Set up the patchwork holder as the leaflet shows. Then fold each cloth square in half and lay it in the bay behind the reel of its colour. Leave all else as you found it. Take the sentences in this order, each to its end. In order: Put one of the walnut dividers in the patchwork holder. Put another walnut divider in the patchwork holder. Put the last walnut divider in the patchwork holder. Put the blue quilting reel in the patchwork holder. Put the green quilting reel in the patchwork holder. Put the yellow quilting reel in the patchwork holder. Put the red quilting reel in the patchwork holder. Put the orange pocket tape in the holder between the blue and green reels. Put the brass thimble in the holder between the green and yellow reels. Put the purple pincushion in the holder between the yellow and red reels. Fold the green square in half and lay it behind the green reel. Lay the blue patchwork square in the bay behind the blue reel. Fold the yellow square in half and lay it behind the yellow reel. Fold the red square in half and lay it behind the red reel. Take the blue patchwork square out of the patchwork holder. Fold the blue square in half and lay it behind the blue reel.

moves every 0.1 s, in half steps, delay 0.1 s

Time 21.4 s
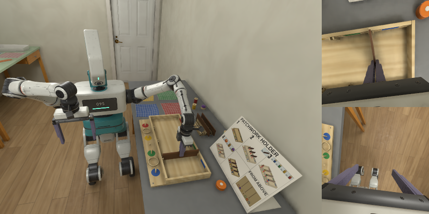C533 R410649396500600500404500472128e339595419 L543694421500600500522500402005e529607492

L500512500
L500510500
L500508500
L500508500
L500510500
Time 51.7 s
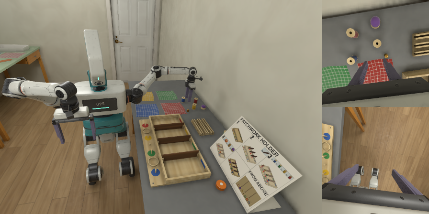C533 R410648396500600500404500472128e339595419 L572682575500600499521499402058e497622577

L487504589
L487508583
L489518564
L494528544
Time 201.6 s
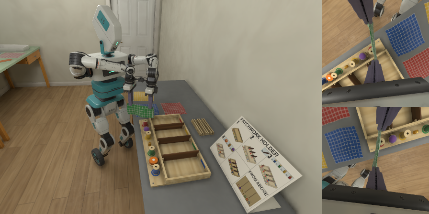C533 R451663505500600500476500403002e385579482 L488663496500600500523500597002e488597574

B500500426
B500500429
B500500432
R501500502 B500500437
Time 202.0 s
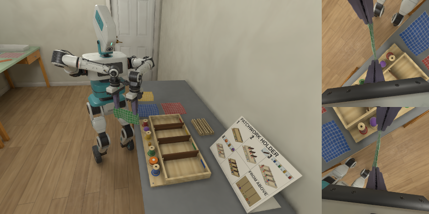C533 R430663492500600500455500411002e359579486 L463663476500600500545500589002e481597551

B500500442
B500500446
B500500451
B500500457
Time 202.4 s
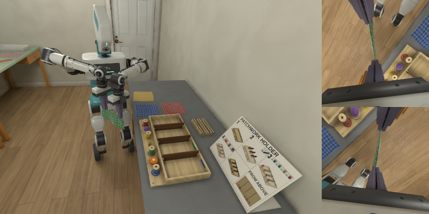C533 R411663487500600500440500420002e340579493 L441663464500600500560500580002e472597535

L503500501 B500500462
R500498500500498500500 B500500468
B500500474
R501500502 B500500481
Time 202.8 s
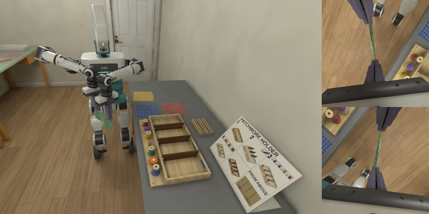C533 R398663484500600500432500427002e327579500 L426663459500600500569500572002e463597524

L502500499 B500500487
R503500501 L504500500
hold
hold
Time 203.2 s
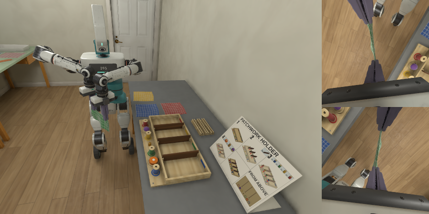C533 R396663484500600500430500429002e325579501 L423663458500600500571500571002e462597522

hold
hold
R500500500 L500500500
hold
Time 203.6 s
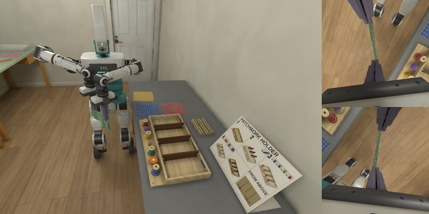C533 R396663484500600500430500429002e325579501 L423663458500600500570500571002e462597522

hold
hold
hold
hold
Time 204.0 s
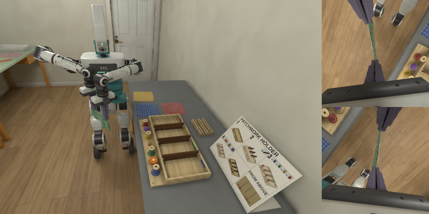C533 R396663484500600500430500429002e325579501 L423663458500600500571500571002e462597522

hold
hold
hold
hold
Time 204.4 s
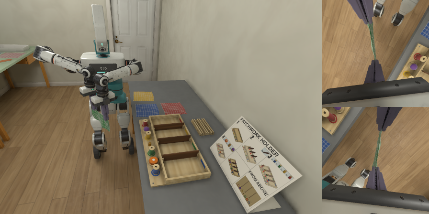C533 R396663484500600500430500429002e325579501 L423663458500600500571500571002e462597522

hold
hold
hold
hold
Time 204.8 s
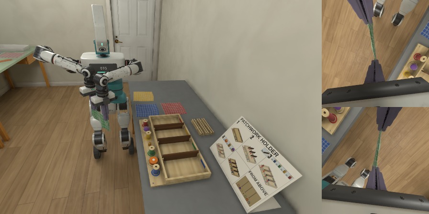C533 R396663484500600500430500429002e325579501 L423663458500600500571500571002e462597522

hold
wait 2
B502500500
B507500500
B515500499
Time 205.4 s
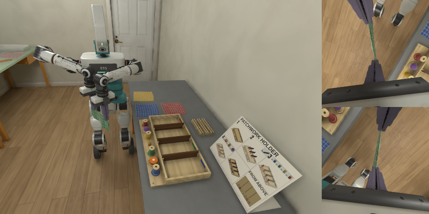C533 R396663484500600500430500429002e325579500 L423663458500600500571500571002e463597521

B523500499
B530500499
B536500499
B542500498
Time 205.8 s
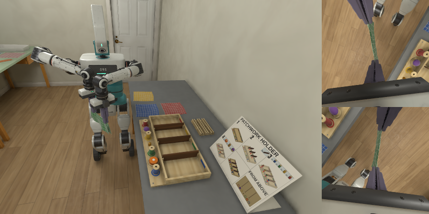C533 R399663473500600500430500429002e328579488 L425663447500600500571500571002e465597508

B548500498
B554500498
B558500498
B562500497
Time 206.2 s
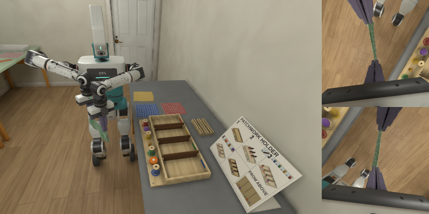C533 R403663451500600500429500429002e332579466 L429663425500600500571500570002e470597485

B565500497
B568500497
B570499497
B571499497
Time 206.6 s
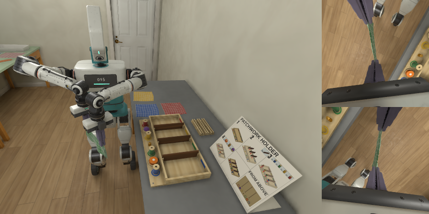C533 R408663427500600500429500430002e336579445 L434663400500600500572500570002e474597463

B570500497
B570500497
B569500498
B567500498
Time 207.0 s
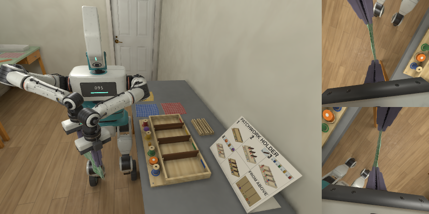C533 R413663396500600500428500431002e342579415 L439663369500600500572500569002e480597432

B563500497
B560500497
B556500498
B551500498
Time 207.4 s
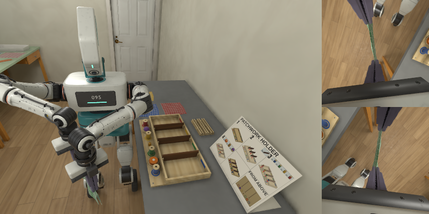C533 R418663365500600500428500431002e348579381 L444663338500600500573500568002e486597397

B545500498
B539500498
B533500499
B526500499
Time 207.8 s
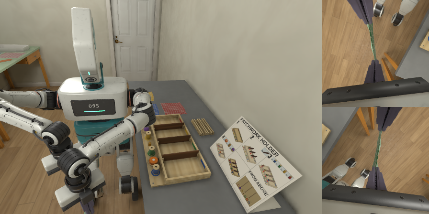C533 R421663348500600500427500431002e351579368 L447663320500600500573500568002e489597383

B519500499
B512500499
B505500500
B500500504
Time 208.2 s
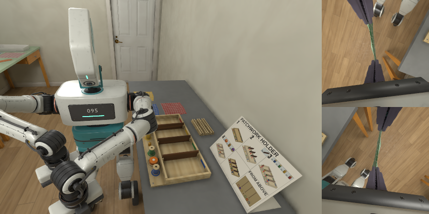C533 R423663339500600500427500432002e352579359 L448663311500600500573500568002e490597374

B499500512
B500500520
R502500499 B501500528
B500500535
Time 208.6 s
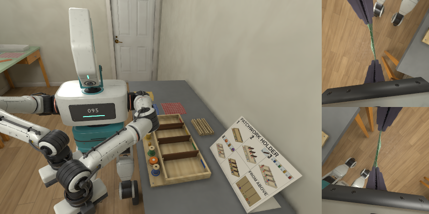C533 R426663339500600500429500429002e355579357 L452663313500600500571500570002e493597376

L503500501 B500500543
R501500502 B500500549
B500500556
B500500561
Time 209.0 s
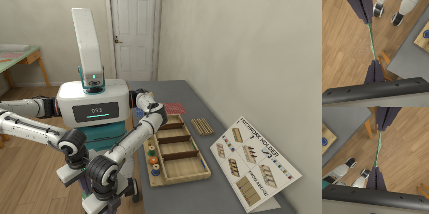C533 R443663341500600500441500420002e372579347 L473663319500600500560500580002e504597390

B500500566
L503500501 B500500571
B500500575
R503500501 B500500578
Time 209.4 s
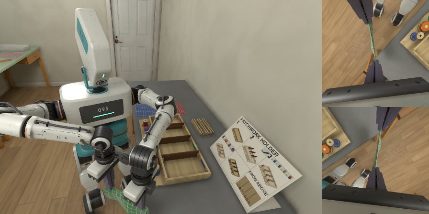C533 R461663348500600500456500410002e388579341 L495663331500600500545500589002e513597405

B500500580
B500500581
B500500581
B500500581
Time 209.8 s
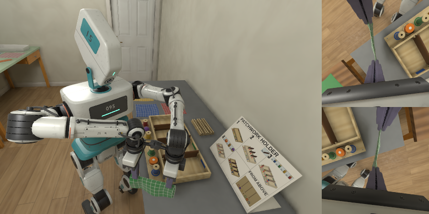C533 R485663362500600500479500402002e416579338 L521663354500600500522500598002e520597429

B500500580
B500500578
B500500576
B500500572
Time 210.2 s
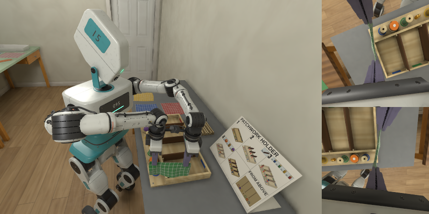C533 R504663381500600500504500400002e443579341 L541663382500600500497500600002e522597455

B500500567
B500500562
R499500498 B500500557
L499500498 B500500551
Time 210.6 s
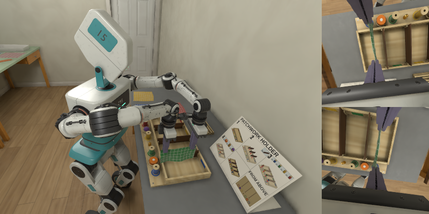C533 R516663400500600500525500403002e465579348 L552663410500600500476500597002e518597477

B500500545
B500500538
R499500498 B500500530
L499500498 B500500521
